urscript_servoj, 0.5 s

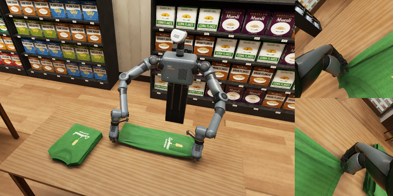R joints 46 56 -63 72 62 -47 31, 666 -361 45, -20 0 -98, 98 -1 -20, 0, tips 18 45 120, 25 60 125, 6 58 125, -13 50 121. L joints 46 42 -42 56 -125 56 -164, 675 239 46, -20 0 -98, -98 1 20, 0, tips 16 -35 124, 24 -51 125, 6 -53 126, -13 -48 121. Torso joints 717. Base. Camera 1628 168 1253, -77 -22 -60, -28 96 0
servoj([0.8106, 0.9854, -1.0924, 1.2511, 1.0861, -0.8199, 0.5403]) # right
rq_move(255) # right
set_thumb([0.018, 0.045, 0.120]) # right
set_index([0.025, 0.060, 0.125]) # right
set_middle([0.006, 0.058, 0.125]) # right
set_ring([-0.013, 0.050, 0.121]) # right
servoj([0.8018, 0.7310, -0.7390, 0.9715, -2.1873, 0.9784, -2.8699]) # left
rq_move(255) # left
set_thumb([0.016, -0.035, 0.124]) # left
set_index([0.024, -0.051, 0.125]) # left
set_middle([0.006, -0.053, 0.126]) # left
set_ring([-0.013, -0.048, 0.121]) # left
set_torso([0.717])
set_base([0.000, 0.000, 0.0000])

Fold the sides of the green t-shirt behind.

servoj([0.8391, 0.9123, -1.1029, 1.1330, 1.1078, -0.8079, 0.4839]) # right
set_thumb([0.022, 0.072, 0.105]) # right
set_index([0.023, 0.035, 0.114]) # right
set_middle([0.006, 0.045, 0.119]) # right
servoj([0.8332, 0.6734, -0.7405, 0.8505, -2.1791, 0.9415, -2.9265]) # left
set_thumb([0.022, -0.077, 0.102]) # left
set_index([0.022, -0.026, 0.112]) # left
set_middle([0.006, -0.039, 0.117]) # left
set_base([0.000, 0.000, 0.0001])
